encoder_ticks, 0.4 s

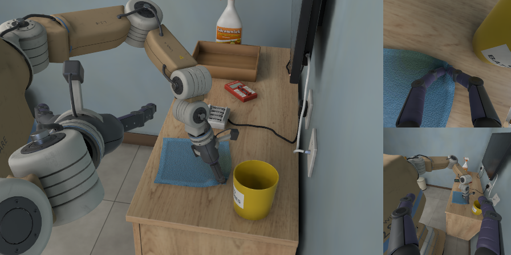R joints 116 41 -87 114 -17 38 -162, 290 9 1283, -23 92 -33, 97 24 -2, 126, tips 0 -74 146, 0 74 147. L joints 85 57 -111 100 -54 -26 -121, 430 416 817, 33 12 -94, 35 -94 0, 1, tips 0 7 146, 0 -10 147. Torso joints 509. Camera 512 -476 1633, -14 79 -59, 98 19 1
3368,2518,1055,3341,1857,2478,201,126,0,-74,146,0,74,147,3014,2701,791,3191,1428,1755,674,1,0,7,146,0,-10,147,509

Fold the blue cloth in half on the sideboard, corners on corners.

3369,2519,1056,3342,1857,2477,202,126,0,-74,146,0,74,147,3025,2711,794,3201,1412,1760,678,0,0,-20,129,0,30,120,509
